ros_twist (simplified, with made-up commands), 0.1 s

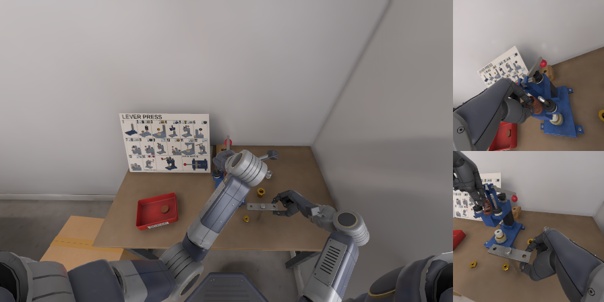R 373 -182 136, 2 64 -77, 100 -3 -1, 10, tips 17 30 124, 17 64 125, 6 45 62, -10 43 56, -22 42 51. L 476 -11 224, 8 4 -100, -91 -41 -9, 0, tips 14 -42 124, 18 -54 126, 6 -44 67, -9 -40 59, -21 -39 53. Base. Head 0 49. Camera 111 -1 752, 66 0 -75, 0 -100 0

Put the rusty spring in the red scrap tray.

right_twist: {linear: {x: 0.000, y: 0.000, z: 0.000}, angular: {x: 0.00, y: 0.00, z: 0.00}}
right_gripper: {position: 0.000}
right_thumb: {thumb_x: 0.000, thumb_y: 0.000, thumb_z: 0.000}
right_index: {index_x: 0.000, index_y: 0.000, index_z: 0.000}
right_middle: {middle_x: 0.000, middle_y: 0.000, middle_z: 0.000}
right_ring: {ring_x: 0.000, ring_y: 0.000, ring_z: 0.000}
right_little: {little_x: 0.000, little_y: 0.000, little_z: 0.000}
left_twist: {linear: {x: 0.000, y: -0.003, z: 0.030}, angular: {x: 0.00, y: 0.00, z: 0.00}}
left_gripper: {position: 0.000}
left_thumb: {thumb_x: 0.000, thumb_y: 0.000, thumb_z: 0.000}
left_index: {index_x: 0.000, index_y: 0.000, index_z: 0.000}
left_middle: {middle_x: 0.000, middle_y: 0.000, middle_z: 0.000}
left_ring: {ring_x: 0.000, ring_y: 0.000, ring_z: 0.000}
left_little: {little_x: 0.000, little_y: 0.000, little_z: 0.000}
cmd_vel: {linear: {x: 0.000, y: 0.000}, angular: {z: 0.00}}
head: {pan: 0.00, tilt: 0.00}
